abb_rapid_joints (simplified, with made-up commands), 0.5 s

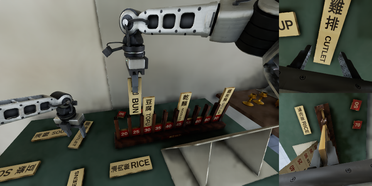R joints 122 18 -110 77 -59 89 -37, 486 -77 300, 0 0 -100, 100 -1 0, 10. L joints 89 31 -110 69 -83 71 20, 543 213 41, -1 0 -100, -28 -96 0, 66. Torso joints 349. Base. Camera 128 -19 495, 84 -18 -51, -21 -98 0
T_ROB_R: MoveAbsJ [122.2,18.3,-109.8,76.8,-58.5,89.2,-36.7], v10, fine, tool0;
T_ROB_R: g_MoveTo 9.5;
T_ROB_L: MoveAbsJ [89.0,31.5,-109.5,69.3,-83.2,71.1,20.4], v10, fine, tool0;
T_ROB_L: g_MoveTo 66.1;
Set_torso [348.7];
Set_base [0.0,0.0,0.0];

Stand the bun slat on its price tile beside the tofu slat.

T_ROB_R: MoveAbsJ [122.1,18.5,-109.9,77.1,-58.8,88.9,-36.5], v10, fine, tool0;
T_ROB_R: g_MoveTo 0.0;
T_ROB_L: MoveAbsJ [88.8,31.2,-109.9,69.2,-83.5,70.6,20.8], v10, fine, tool0;
Set_base [-0.2,0.1,0.0];
